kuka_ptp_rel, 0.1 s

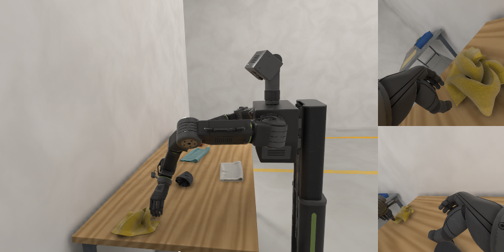R joints 54 71 -69 99 135 -29 3, 528 -225 196, -8 85 -53, 100 10 0, 51, tips 13 7 104, 18 71 106, 3 71 105, -11 71 103, -23 70 93. L joints 98 14 -138 83 80 -80 149, 548 206 61, 1 9 -100, -20 -97 -9, 36, tips 13 -15 104, 18 -64 105, 3 -64 105, -10 -65 102, -23 -66 92. Torso joints 747. Base. Camera 182 1235 676, 19 -96 -22, -98 -18 -6

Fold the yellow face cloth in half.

R: GRIP(50.6)
L: PTP_REL {A1 -0.90, A2 -0.24, A3 0.07, A4 -1.12, A5 -0.19, A6 0.34, A7 0.31}
L: GRIP(36.2)
